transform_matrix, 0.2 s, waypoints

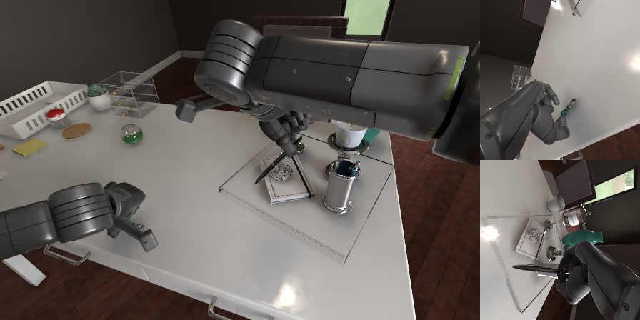R 559 86 191, -1 -46 -89, 99 12 -7, 0, tips 12 38 106, 19 53 108, 6 45 63, -11 43 56, -22 42 51. L 429 431 25, -2 47 -88, -100 -4 0, 15, tips 17 -26 107, 17 -68 108, 7 -44 74, -10 -40 66, -21 -39 59. Camera 187 35 479, 71 30 -63, 34 -94 -7
right matrix: -0.136 0.991 -0.008 0.559 0.881 0.117 -0.458 0.086 -0.453 -0.070 -0.889 0.191; gripper: 0.000; thumb: 0.012 0.038 0.106; index: 0.019 0.053 0.108; middle: 0.006 0.045 0.063; ring: -0.011 0.043 0.056; little: -0.022 0.042 0.051
left matrix: 0.033 -0.999 -0.020 0.429 -0.882 -0.039 0.470 0.431 -0.471 0.002 -0.882 0.025; gripper: 0.015; thumb: 0.017 -0.026 0.107; index: 0.017 -0.068 0.108; middle: 0.007 -0.044 0.074; ring: -0.010 -0.040 0.066; little: -0.021 -0.039 0.059

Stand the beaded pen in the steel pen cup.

right matrix: -0.168 0.982 0.088 0.572 0.799 0.188 -0.570 0.069 -0.577 -0.026 -0.817 0.208; thumb: 0.020 0.060 0.090; index: 0.024 0.033 0.091; little: -0.022 0.042 0.052
left matrix: 0.033 -0.999 -0.020 0.429 -0.882 -0.039 0.469 0.431 -0.470 0.002 -0.883 0.024; little: -0.021 -0.039 0.060
